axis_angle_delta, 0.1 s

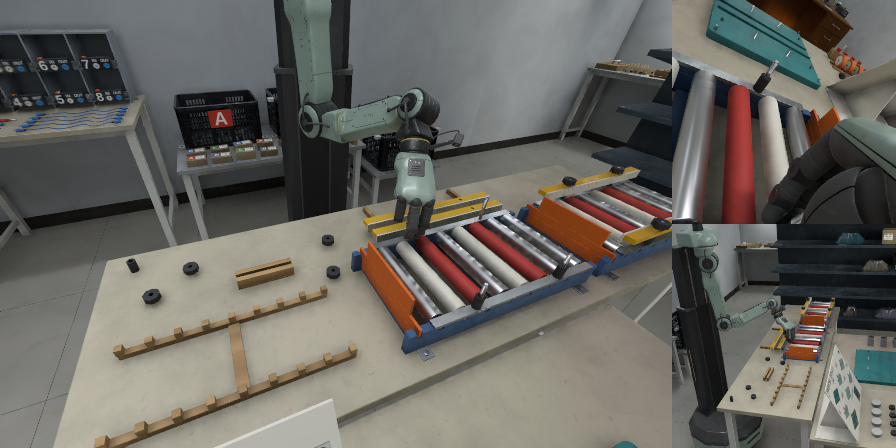R 472 257 80, 2 -2 -100, 99 -12 2, 6, tips 19 43 149, 31 65 150, 8 70 149, -13 52 68. Base. Camera 1017 83 487, -81 0 -59, -1 100 2

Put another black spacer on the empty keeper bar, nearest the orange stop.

position: 0.0 0.0 -0.2; rotation: 0.74 -0.63 0.24 0.1; gripper: 0.0; thumb: 0.0 0.9 -0.3; index: -0.1 -0.3 -0.1; middle: 0.0 -0.5 -0.2; ring: 0.0 0.0 0.0
base: 0.0 0.0 0.0
